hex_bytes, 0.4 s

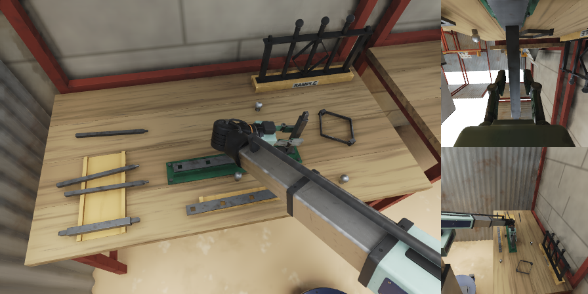R 244 640 437, 95 25 19, -20 0 98, 35. Base. Camera 761, 2 85 52, 100 -3 0

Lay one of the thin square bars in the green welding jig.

83780374B7FF80C8008BD800800800
